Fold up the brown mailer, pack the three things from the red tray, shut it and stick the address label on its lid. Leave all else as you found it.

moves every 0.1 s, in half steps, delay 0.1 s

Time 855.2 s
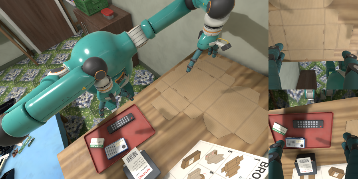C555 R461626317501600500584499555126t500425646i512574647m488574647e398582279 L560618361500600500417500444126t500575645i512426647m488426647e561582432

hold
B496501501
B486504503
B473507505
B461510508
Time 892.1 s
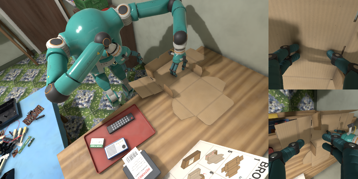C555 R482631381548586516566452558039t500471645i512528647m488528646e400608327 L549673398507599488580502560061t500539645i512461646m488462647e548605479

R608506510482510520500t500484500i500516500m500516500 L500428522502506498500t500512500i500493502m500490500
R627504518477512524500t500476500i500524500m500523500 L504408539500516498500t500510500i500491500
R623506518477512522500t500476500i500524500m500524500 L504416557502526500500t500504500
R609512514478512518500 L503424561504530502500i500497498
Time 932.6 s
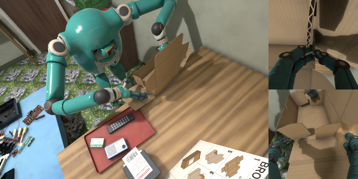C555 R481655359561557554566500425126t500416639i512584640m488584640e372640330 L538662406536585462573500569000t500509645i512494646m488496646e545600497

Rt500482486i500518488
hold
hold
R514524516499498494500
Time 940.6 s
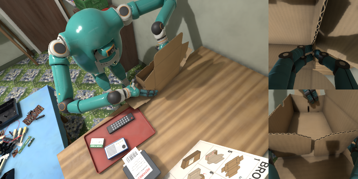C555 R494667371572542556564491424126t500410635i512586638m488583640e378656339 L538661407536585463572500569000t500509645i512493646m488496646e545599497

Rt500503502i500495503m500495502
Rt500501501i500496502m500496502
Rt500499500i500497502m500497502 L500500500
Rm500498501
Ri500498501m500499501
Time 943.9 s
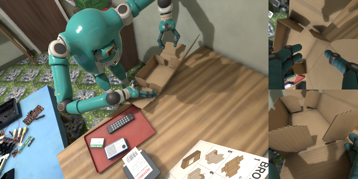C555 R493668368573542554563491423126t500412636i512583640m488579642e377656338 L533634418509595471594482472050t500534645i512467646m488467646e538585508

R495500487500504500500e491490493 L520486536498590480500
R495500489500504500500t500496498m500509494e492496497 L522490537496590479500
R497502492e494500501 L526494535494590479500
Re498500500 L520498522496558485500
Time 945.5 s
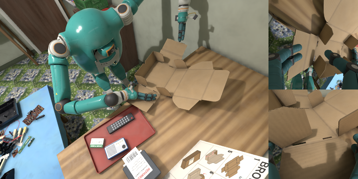C555 R492668366574542552560491421126t500409635i512589637m488590636e374654337 L557641438490587451457452423050t500534645i512467646m488467646e523579528

L563538531481568474500
L555534526484560478500
L529518513491532487500
hold
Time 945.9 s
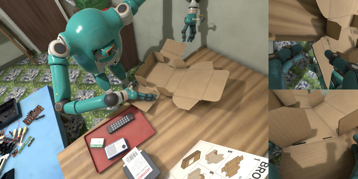C555 R492668366574542552560491421126t500409635i512589637m488590636e374654337 L568647443482583447426453451050t500534645i512467646m488467646e526582525

hold
hold
L501456492504498500500t500493500i500506500m500505500
L500418478510494499500t500490500i500510500
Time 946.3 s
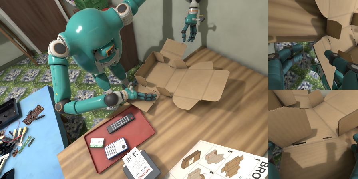C555 R492668366574542552560491421126t500409635i512589637m488590636e374654337 L568644442482583448425454452048t500533645i512468646m488468646e526582525

L485436452524484499500t500495500i500505500m500505500
L472472426536472500500t500495500i500504500m500505500
L467496414542468499500i500503500m500505500
L466506410544468499500t500499500i500499500m500501500
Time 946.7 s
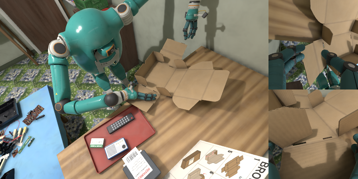C555 R492668366574542552560491421126t500409635i512589637m488590636e374654337 L564635431490593464433466433035t500526645i512474646m488473646e531582519

L470518406546476505500t500494498i500505499m500504499e568530359
L473526402549486513500t500499500i500502500m500502500e557528331
L477532401550494522500t500494498i500504499m500504499
L480534409546500523500t500490497i500507498m500508498
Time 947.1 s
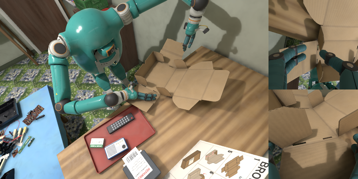C555 R492668366574542552560491421126t500409635i512589637m488590636e374655337 L558639411487599497446490417028t500523645i512477646m488477646e545588490

L486524444528502515500t500502501i500499501m500500501
Li500498501m500498501
L498500502
hold
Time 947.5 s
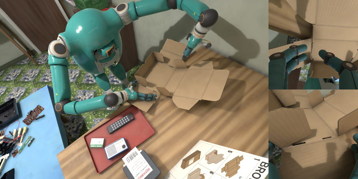C555 R492668366574542552560491421126t500409635i512589637m488590636e374655337 L555643402478596515446500416027t500522645i512478646m488478646e546593464

hold
hold
hold
L495524506498500498500t500498500i500501500m500501500
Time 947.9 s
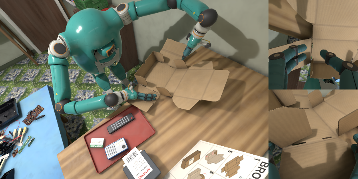C555 R492668366574542552560491421126t500409635i512589637m488590636e374655337 L555643402478596514446500416029t500524646i512477646m488477646e546593465

L491548511t500495500i500504500m500505500
L491556511t500495500
L491550507t500495500i500504500m500505500
L491540505t500495500i500504500m500505500
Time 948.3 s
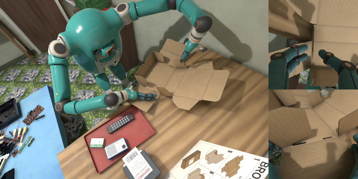C555 R492668366574542552560491421126t500409635i512589637m488590636e374655337 L553653404479597514446500416022t500520646i512480646m488481647e547595468

L494528503t500495500i500504500m500505500
L496516502t500495500i500504500m500505500
Lt500495500i500504500m500505500
L500500500t500495500i500504500m500505500
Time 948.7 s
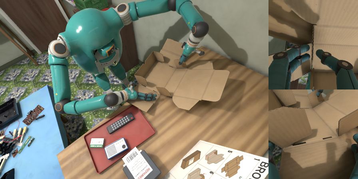C555 R492668366574542552560491421126t500409635i512589637m488590636e374655337 L552658405479597514446500416011t500514646i512485646m488486647e547598469

Lt500495500i500504500m500505500
Lt500495500i500504500m500505500
Lt500495500i500504500m500505500
Lt500498500i500504500m500501500
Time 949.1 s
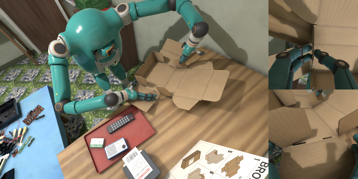C555 R492668366574542552560491421126t500409635i512589637m488590636e374655337 L552658405479597514446500416001t500508646i512490646m488491647e547598469

Lt500500499i500505500
R496498498t500506504i500496503m500497503 Lt500497499i500501500m500503499
R475484487t500514509i500488508m500489508 Lt500488495i500506497m500510496
R453466475m500489508 Lt500479489i500513493m500516492
R439450469500496496500t500512507i500488507m500487508 L496498496498504496500t500474484i500518490m500521489
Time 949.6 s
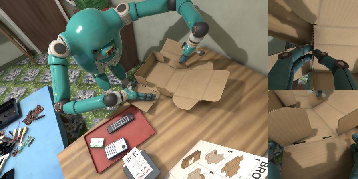C555 R490666365574542552560491421126t500413639i512586639m488587639e372654337 L552658405479597514446500416000t500508646i512491647m488492647e547598469

R433438470503494490500t500510504i500488505m500487505 L495496489497506494500
R431428470504492486500t500508502i500489503m500486503 L494494485495508493500t500476486
R432428474506490485500t500506500i500490501m500489501 L494496483493508491500
R445444492513488477500t500504500i500488500m500488500 L492498481491510489500
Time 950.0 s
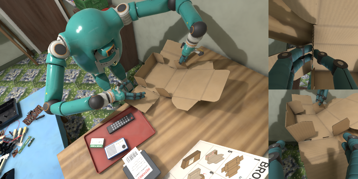C555 R475653358575537555562488423126t500428646i512571647m488571647e359649335 L551657403483598512442500418000t500506645i512492646m488492647e547597469

R461466508519490470500t500504500i500489500m500489500 L492498479491510489500
R481484508514494479500t500510500i500489500m500489500 L494498477493512491500
R494494501507498493500t500510500i500488500m500489500 L495500475495512493500
Rt500509500i500489500m500489500 L497500473498512498500
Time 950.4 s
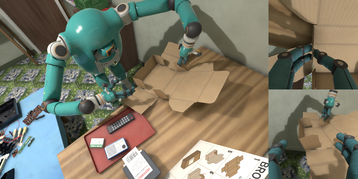C555 R466644358576518563565485426106t500434646i512558647m488557647e352655340 L550657398492599507436500423000t500506645i512492646m488492647e547597468

Rt500508500i500489500m500489500 L499500474498512500500
Rt500508500i500488500m500488500 L499500476500510500500
Rt500508500i500488500m500488500 L500500478500508500500e495494473
Rt500509500i500489500m500490500 L498502480500508500500e496498481
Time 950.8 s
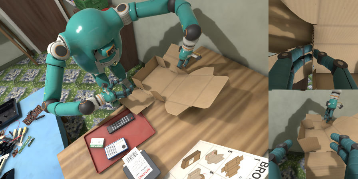C555 R466644358576517563565485426082t500445646i512545647m488544647e352655341 L550657392493600507430500429000t500506645i512492646m488492647e546598463

R500502500t500509500i500495500m500495500 L500502484500506500500e497504488
Rt500510500i500496500m500497500 L499504492500504500500e499504492
Rt500509500
Rt500505500i500499500m500499500
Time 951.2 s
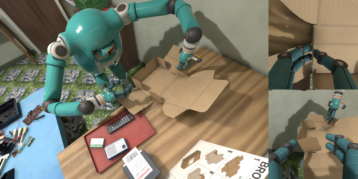C555 R466644358576517563565485426063t500456646i512536647m488536647e352655340 L549657389493600507426500432000t500506645i512492646m488492646e546597459

Rt500505499i500494499m500494499
Ri500499500m500499500 L500500502498500498500
Rt500507499i500495499m500495499 L493502509491500491500
Rt500502500i500502500m500502500 L484506518482500484500
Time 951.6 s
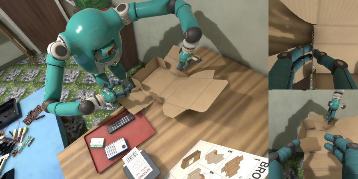C555 R466644358576517563565485426052t500463645i512532646m488532646e352655341 L549657389494600506426500433000t500506645i512492646m488492646e546597460

L479508524478500479500
L479512524480500480500
L481516524480500482500
L481518524478500481500
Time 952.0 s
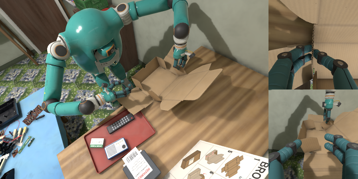C555 R466644358576517563565485426051t500465645i512533646m488533646e352655341 L546658393509599491426501433000t500506645i512492645m488492646e547595472

L481522524478498481500
L481526522480498482500
L484530520482500482500
L484532520480500482500
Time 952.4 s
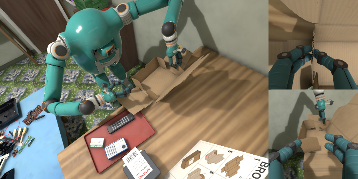C555 R466644358576517563565485426052t500465645i512533646m488534646e352655341 L542660397526593472426500432000t500506645i512492645m488492647e546594486

L486536519480500482500
L488536515482500484500
L495528508489500491500
hold
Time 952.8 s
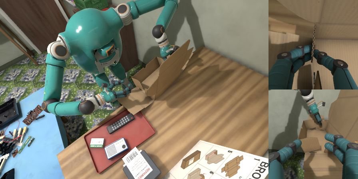C555 R466644358576517563565485426052t500465645i512533646m488534646e352655341 L539663400537584459426500433000t500506645i512492645m488492647e546596490

L502510500
Lt500478487i500517493m500522489
R506502503
R524504519502498498500
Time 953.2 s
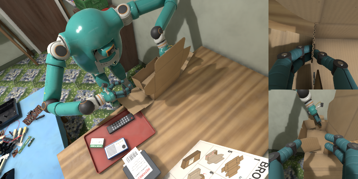C555 R466644358576517563565485426052t500465645i512533646m488534646e352655341 L538664401538582458426500433000t500506645i512492645m488491647e546597491

R544508537502496496500
R553512544505496494500
R553512546504496496500 L504510500
R553512546504496496500
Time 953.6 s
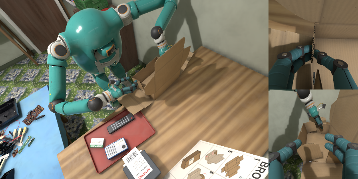C555 R475646366574513566567485427052t500465645i512533646m488534646e360659341 L538664401538582458426500433000t500506645i512492645m488491647e546597491

R550510542502496496500e548514505 Lm500523488
R529508525502498498500e526506503
hold
R502500498
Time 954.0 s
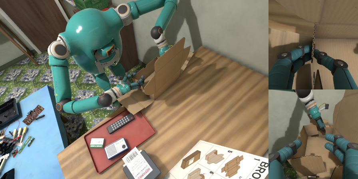C555 R483647373573511568568485429052t500465645i512533646m488534646e369662343 L538664401538582458426500433000t500506645i512492645m488492647e546597491

hold
R502504498500500498500t500504500i500497500m500496500
R503516494505498494500t500506499i500496499
R506528487507498493500t500503500i500497500m500497500
R510524483t500507499i500494499m500495499
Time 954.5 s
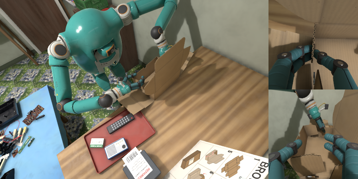C555 R483649373573508568568485429047t500468645i512532646m488532646e369664344 L538664401538582458426500433000t500506645i512492645m488492647e546597491

R516512482t500515496i500489498m500488497
R518506482t500499501i500500501m500500501
R518506484m500503501
R518506484t500489503
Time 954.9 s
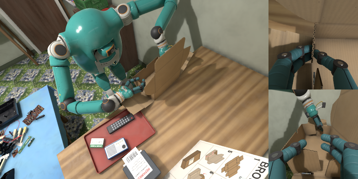C555 R486652369573505569568485429029t500478643i512524645m488524645e373665346 L538664401538582458426500433000t500506645i512492645m488492647e546597491

R516510484t500493501
R516512484t500495500
R516514486500500500500
Li500516493m500524487
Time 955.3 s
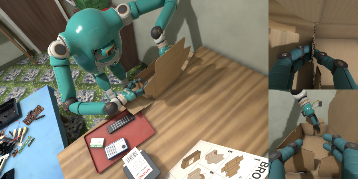C555 R489653365573505568568485429045t500468646i512529647m488530646e377665346 L538664401538582458426500433000t500506645i512492645m488492647e546597491

R502508498
Rt500498500
hold
Rt500499501 Lt500483491i500512495m500518491
Lt500494497i500504498m500507497
Lt500501500i500499500m500499500
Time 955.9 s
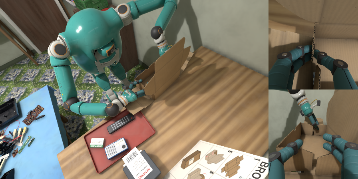C555 R491653364573505569568485429045t500468645i512529647m488530646e378665346 L538664401538582458426500433000t500506645i512492645m488492647e546597491

Lt500502500i500498500m500498500
R500506500 Lt500503500i500497500m500497500
Rt500499500 Lt500504500i500496500m500496500
Lt500514500i500487501m500488499
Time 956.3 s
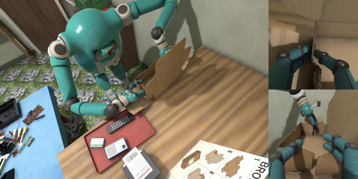C555 R491654364573505569568485429045t500468646i512529647m488530646e378665346 L539665401538583458426500433002t500509645i512490645m488489647e546597491

Rt500499499 Lt500521500i500479501m500481499
Lt500521500i500479501m500481499
Li500487501
Rt500499500 Lt500507500m500493500
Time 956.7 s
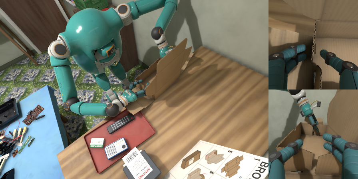C555 R491654364573505569568485429045t500469645i512529647m488531647e378665346 L539665401538583458426500433037t500527645i512473646m488474646e546597491

Rm500498500
hold
hold
L500496500
L500470500
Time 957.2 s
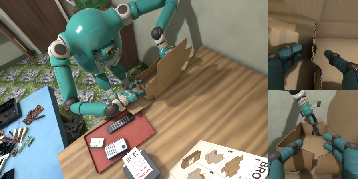C555 R491654364573505569568484429044t500469645i512529647m488531647e378665346 L539665401538583458426500433049t500534645i512467647m488467646e546597491

Rm500497500 L500440500
L506424505500500502500
L515422514499502508500
L538430536496508520500
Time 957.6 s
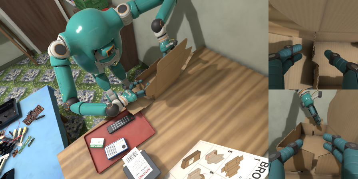C555 R491654364573505569568484429044t500469645i512529647m488530647e378665346 L539652402537583458426499433049t500534645i512467647m488467646e545592494

L560444559492514531500
L576466573488516535500
L582488576487516531500
Rt500499501 L586508576487514525500e462492554
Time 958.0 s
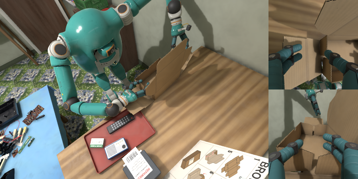C555 R491654364573505568568484429044t500469645i512529647m488530647e378665346 L555642417511585449422475442050t500534645i512467647m488467646e531582518

L584522576487512523500
L584528578487512523500
L578528573490512519500
L546516541493508511500
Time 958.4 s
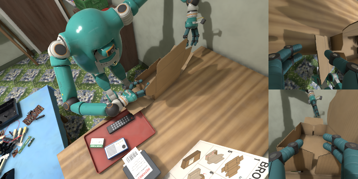C555 R491654364573505568568484429044t500469646i512529647m488530647e378665346 L571646432494581442424459450050t500534645i512467647m488467646e529583523

L513504511
L500500500
hold
Rm500499500
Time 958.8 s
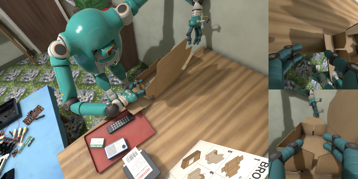C555 R491654364573505568568484429044t500469646i512529647m488530647e378665346 L575647435490580441424455453050t500534645i512467647m488467646e530583522

Rt500499500 L500506500
L500528504
L499552508500502500500
L499562506
Rt500500499m500499499 L498554500
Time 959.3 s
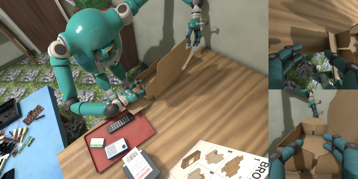C555 R491654364573505568568484429044t500469646i512529647m488530647e378665346 L575655436489580441423456454050t500534645i512467647m488467646e531584520

L487524489
L476496477
Rt500499500 L473484473
L471480473
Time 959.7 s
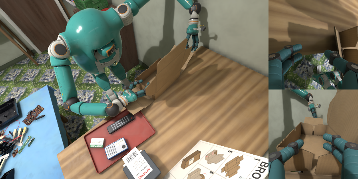C555 R491654364573505569568484429043t500470645i512529647m488530646e378665346 L572659434489580441423456454050t500534645i512467647m488467646e532585520

L469470470
Rt500498501 L466462466
Rm500499501 L462462464
L460466461498500498500
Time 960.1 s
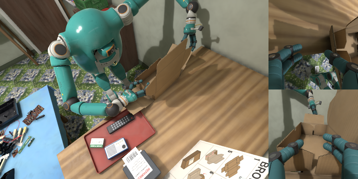C555 R491654364573505569568484429043t500470645i512529647m488530646e378665346 L565653427490580441423456454050t500534645i512467647m488467646e531584520

L460468459
Rt500498500 L458470459t500501500
L455480457498500500500
L453490454
